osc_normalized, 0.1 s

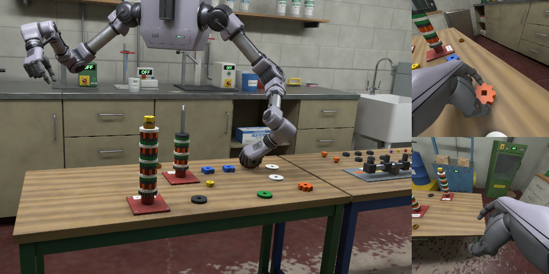R 483 -317 323, -18 42 -89, 95 31 -5, 40, tips 15 9 124, 24 84 126, 5 43 74, -11 40 66, -27 38 59. L 202 436 15, -43 -16 -89, -44 90 5, 29, tips 15 -14 124, 23 -73 125, 5 -44 72, -11 -40 64, -27 -37 58. Base. Camera 1703 708 493, -93 -29 -24, -31 95 6

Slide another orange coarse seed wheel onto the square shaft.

[0.000, 0.000, 0.000, 0.000, 0.000, 0.000, 0.18, 0.000, 0.000, 0.000, 0.000, 0.000, 0.000, 0.000, 0.000, 0.000, 0.000, 0.000, 0.000, 0.000, 0.000, 0.000, 0.000, 0.000, 0.000, 0.000, 0.000, 0.000, 0.72, 0.000, 0.000, 0.000, 0.000, 0.000, 0.000, 0.000, 0.000, -0.011, 0.000, 0.000, -0.008, 0.000, 0.000, -0.008, 0.000, 0.000, 0.000]
